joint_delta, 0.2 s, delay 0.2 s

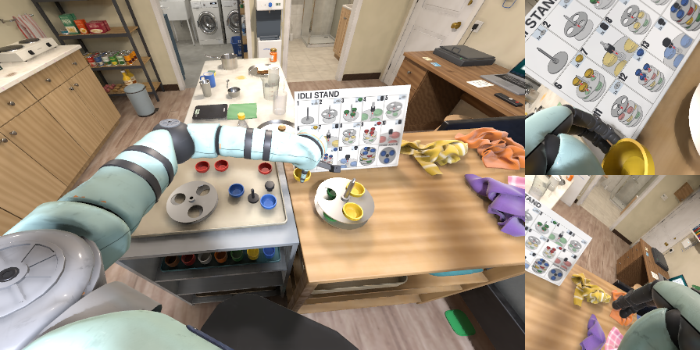R joints 15 138 13 92 156 -85 41, 393 -367 529, 0 0 -100, 100 0 0, 81, tips 13 -10 103, 18 89 104, 3 89 105. L joints 75 38 -74 96 73 -100 121, 540 76 114, 0 0 -100, -97 -22 0, 50, tips 13 -8 104, 20 -70 106, 5 -70 106. Torso joints 311. Base. Head 22 45. Camera 100 29 578, 61 26 -74, 37 -93 -2

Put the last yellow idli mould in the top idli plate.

R500501501498502498500500 L550372478436537439585485t499488499i500506500m500506499 T499 B500500500
